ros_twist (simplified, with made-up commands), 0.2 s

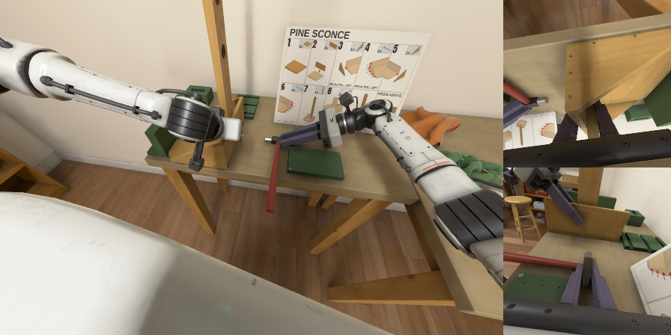R 580 67 18, -15 86 -49, 99 17 0, 20. L 508 233 58, 70 12 -70, -17 99 0, 29. Base. Head 20 52. Camera 140 25 413, 58 21 -79, 34 -94 0

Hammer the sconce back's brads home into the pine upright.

right_twist: {linear: {x: 0.000, y: 0.000, z: 0.020}, angular: {x: 0.00, y: 0.00, z: 0.00}}
right_gripper: {position: 0.000}
left_twist: {linear: {x: 0.000, y: 0.000, z: 0.000}, angular: {x: 0.00, y: 0.00, z: 0.00}}
left_gripper: {position: 0.000}
cmd_vel: {linear: {x: 0.000, y: 0.000}, angular: {z: 0.00}}
head: {pan: 0.00, tilt: 0.00}
